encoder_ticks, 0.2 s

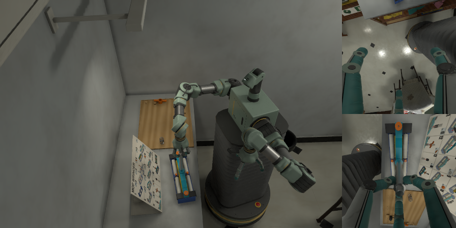R joints 108 -2 -101 71 -102 103 -102, 511 81 279, 1 -1 -100, 77 -64 1, 19, tips 0 -16 146, 16 10 146, -16 9 146. L joints 153 76 -108 130 -108 146 -89, 253 361 403, 0 0 -100, 0 -100 0, 142, tips 0 82 147, 71 -41 147, -71 -41 147. Torso joints 376. Base. Camera 796 1040 1624, -17 -68 -71, -95 30 -6
3278,2024,903,2860,885,3225,889,19,0,-16,146,16,10,146,-16,9,146,3784,2909,814,3528,814,3709,1039,142,0,82,147,71,-41,147,-71,-41,147,376,0,0,2048

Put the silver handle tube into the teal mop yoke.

3270,2025,902,2866,881,3217,897,5,0,-4,140,-1,1,137,0,1,138,3784,2909,814,3528,814,3709,1039,142,0,82,147,71,-41,147,-71,-41,147,376,0,0,2048
